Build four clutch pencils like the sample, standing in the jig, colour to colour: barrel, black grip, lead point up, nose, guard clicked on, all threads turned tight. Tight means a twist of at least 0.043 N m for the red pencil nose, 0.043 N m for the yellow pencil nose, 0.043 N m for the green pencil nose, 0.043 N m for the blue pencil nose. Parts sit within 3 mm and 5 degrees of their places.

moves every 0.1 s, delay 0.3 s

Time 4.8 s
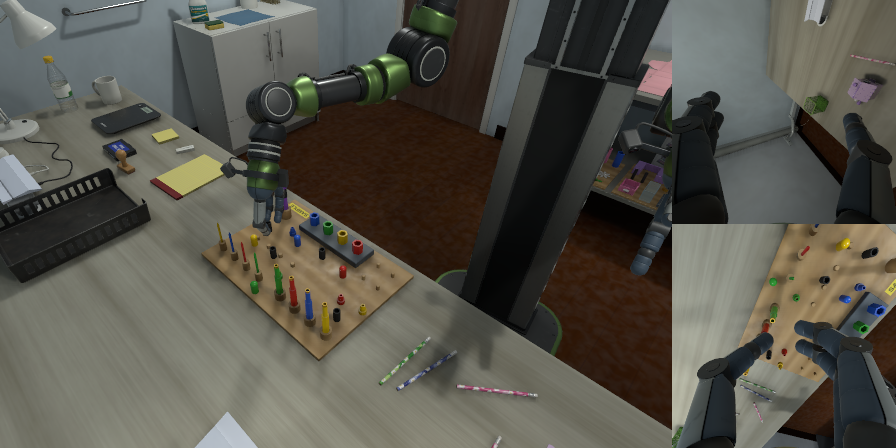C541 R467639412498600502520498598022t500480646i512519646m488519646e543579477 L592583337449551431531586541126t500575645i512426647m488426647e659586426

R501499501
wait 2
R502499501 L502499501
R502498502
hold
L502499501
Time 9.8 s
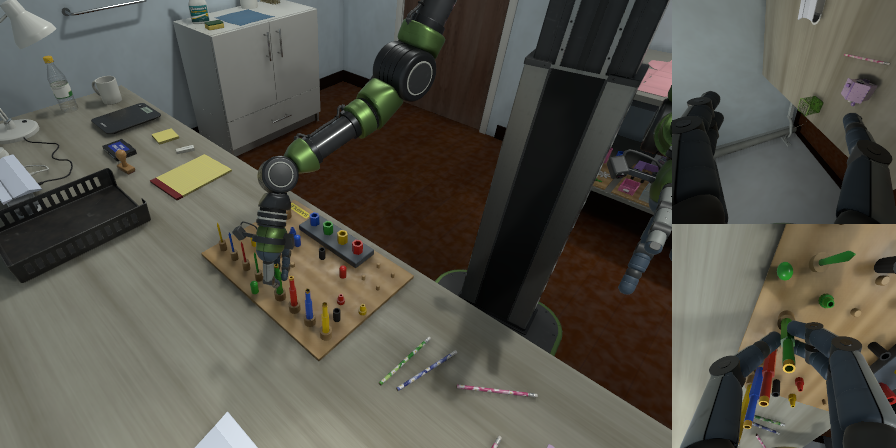C541 R467674407500600499522501598005t500490646i512512647m488512647e536584471 L593592337449551431531586541126t500575645i512426647m488426647e659596427

Rt500507497i500496499m500496498
Rt500509496i500495498m500495497
R501498501t500507497i500495498m500494497
R501495501t500506498
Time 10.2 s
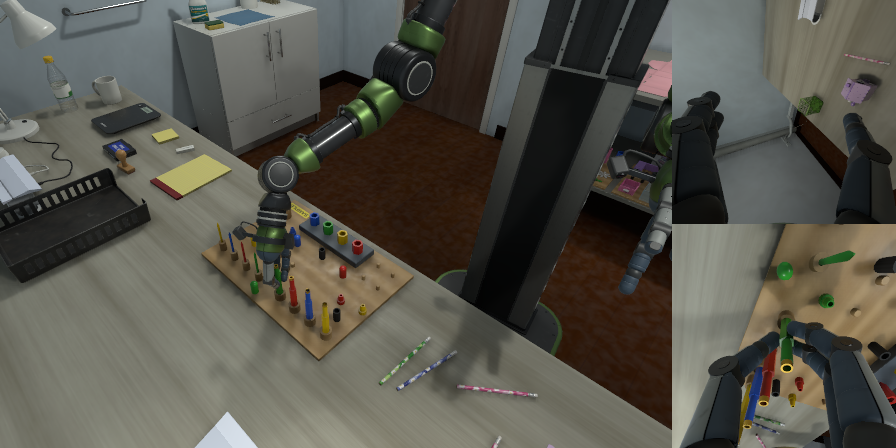C541 R468674407500600499522501598005t500489646i512512647m488510647e536584471 L593593337449551431531586541126t500575645i512426647m488426647e659596427

R501490501t500504499i500496499m500495498
R501485500
R501482500t500505498
R501481500
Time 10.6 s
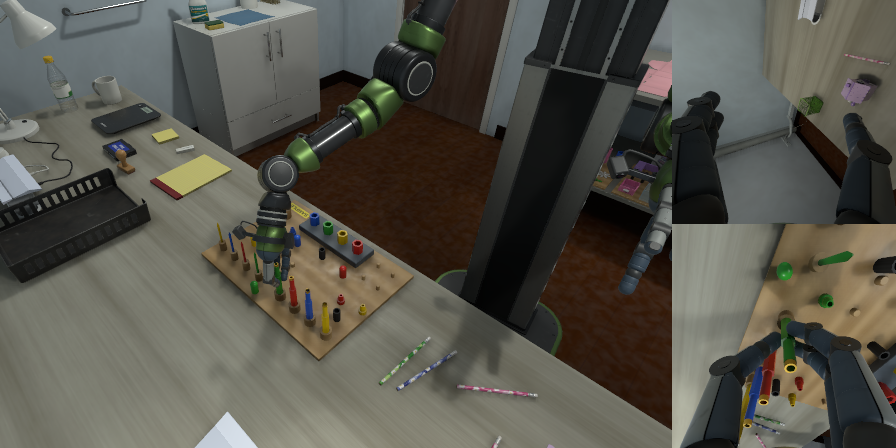C541 R467674407500600499522501598003t500490646i512511647m488510647e536584471 L593593337449551431531586541126t500575645i512426647m488426647e659596427

R501485501
hold
hold
hold
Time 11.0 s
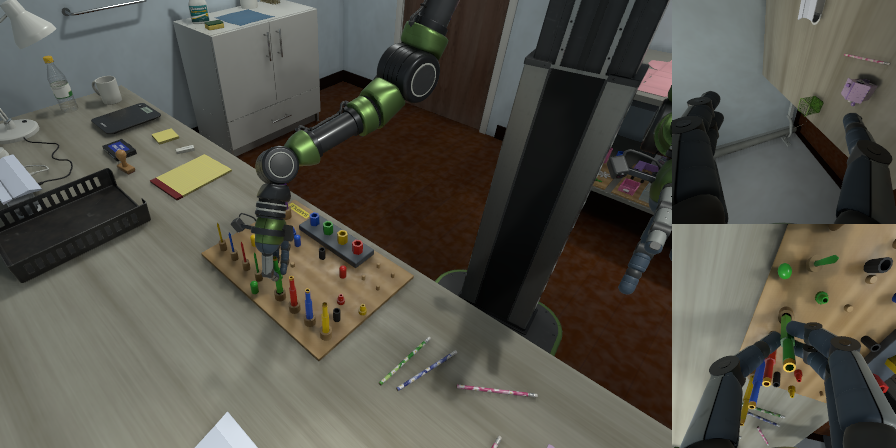C541 R468668407500600499522501598003t500490646i512511647m488510647e538585472 L593592337449551431531586541126t500575645i512426647m488426647e659596427

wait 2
R504492506
R508486514
R516482527501500500500
R522482539
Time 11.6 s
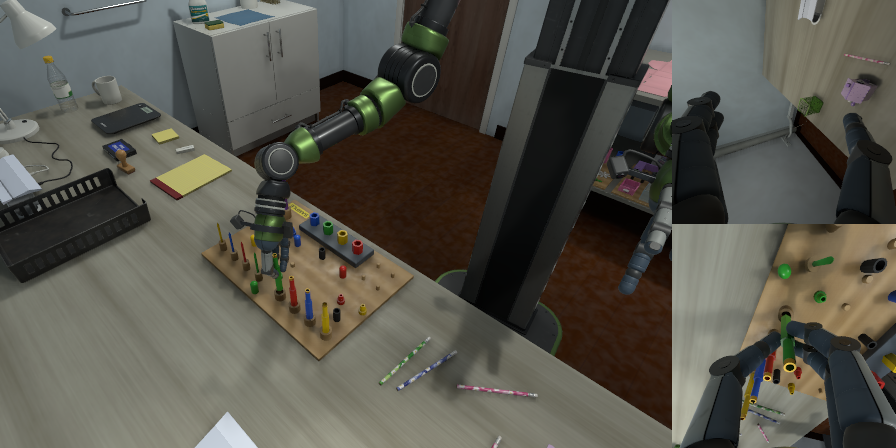C541 R468667407500600499522501598003t500490646i512511647m488510647e539586473 L593593337449551431531586541126t500575645i512426647m488426647e659596427

R527484548501500501500
R529486553501499501500i500495498
R530489555t500506498i500494498
R530491554i500494497
